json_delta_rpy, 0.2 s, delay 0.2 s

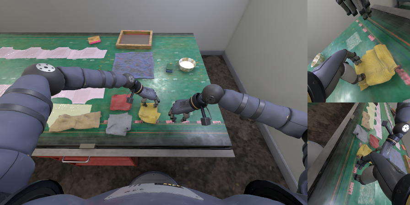R 409 -123 942, -2 -8 -100, 21 97 -9, 20, tips 15 29 124, 23 64 126, 6 64 126, -10 40 66, -21 40 60. L 543 21 869, 0 -2 -100, -1 100 -2, 36, tips 15 -22 124, 24 -73 125, 6 -73 125, -10 -40 67, -21 -39 60. Base. Head 0 55. Camera 122 0 1499, 57 0 -82, 0 -100 0

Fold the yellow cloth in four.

{"left": {"position": {"x": -0.1, "y": -0.8, "z": -2.6}, "rotation": {"roll": 0.0, "pitch": 0.0, "yaw": -0.5}}}
